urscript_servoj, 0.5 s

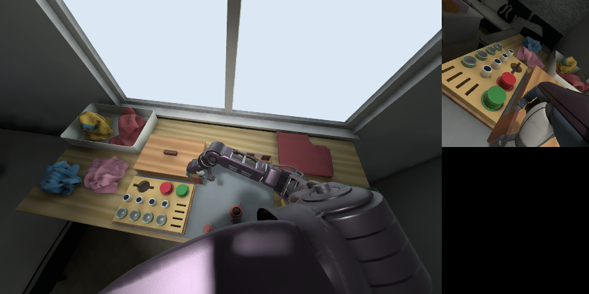R joints 18 27 -45 106 47 -68 -12, 376 -9 889, -15 2 -99, 48 87 -6, 25, tips 13 13 104, 12 65 105, 5 38 53, -8 35 47, -18 35 43. Torso joints 803. Base. Head -21 57. Camera 116 -27 1511, 50 -19 -84, -35 -94 0
servoj([0.3197, 0.4762, -0.7852, 1.8585, 0.8198, -1.1810, -0.2132])
rq_move(175)
set_thumb([0.013, 0.013, 0.104])
set_index([0.012, 0.065, 0.105])
set_middle([0.005, 0.038, 0.053])
set_ring([-0.008, 0.035, 0.047])
set_little([-0.018, 0.035, 0.043])
set_torso([0.803])
set_base([0.000, 0.000, 0.0000])
set_head([-0.3594, 1.0013])

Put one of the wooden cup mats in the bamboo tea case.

servoj([0.3675, 0.3188, -1.0104, 1.7845, 0.8495, -1.2138, 0.0258])
rq_move(223)
set_thumb([0.013, 0.028, 0.102])
set_index([0.014, 0.050, 0.103])
set_ring([-0.009, 0.036, 0.046])
set_little([-0.018, 0.036, 0.042])
set_base([0.000, 0.000, 0.0004])
set_head([-0.3569, 1.0010])
